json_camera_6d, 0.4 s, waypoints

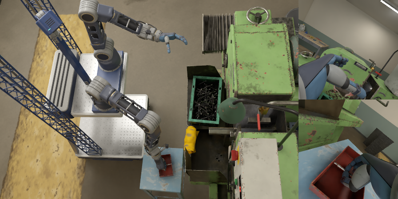R 109 445 2145, 40 34 85, 10 91 -41, 0, tips 15 29 90, 16 44 91, 6 37 55, -8 35 49. L 147 -279 1685, 47 81 -35, -86 51 3, 81, tips 13 10 103, 18 -89 104, 3 -89 105, -11 -90 102. Camera 2822, -15 -40 -91
{"right": {"position": [0.109, 0.445, 2.145], "rotation": [0.911, -0.253, -0.324, 0.105, 0.905, -0.412], "gripper": 0.000, "thumb": [0.015, 0.029, 0.090], "index": [0.016, 0.044, 0.091], "middle": [0.006, 0.037, 0.055], "ring": [-0.008, 0.035, 0.049]}, "left": {"position": [0.147, -0.279, 1.685], "rotation": [-0.203, -0.284, -0.937, -0.861, 0.507, 0.033], "gripper": 0.081, "thumb": [0.013, 0.010, 0.103], "index": [0.018, -0.089, 0.104], "middle": [0.003, -0.089, 0.105], "ring": [-0.011, -0.090, 0.102]}}

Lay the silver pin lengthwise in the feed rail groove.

{"right": {"position": [0.103, 0.429, 2.108], "rotation": [0.911, -0.254, -0.325, 0.105, 0.905, -0.413], "gripper": 0.000, "thumb": [0.015, 0.031, 0.089], "index": [0.016, 0.041, 0.090], "middle": [0.006, 0.037, 0.056], "ring": [-0.008, 0.034, 0.049]}, "left": {"position": [0.147, -0.279, 1.685], "rotation": [-0.204, -0.284, -0.937, -0.861, 0.507, 0.034], "gripper": 0.081, "thumb": [0.013, 0.010, 0.103], "index": [0.018, -0.089, 0.104], "middle": [0.003, -0.089, 0.105], "ring": [-0.011, -0.090, 0.102]}}
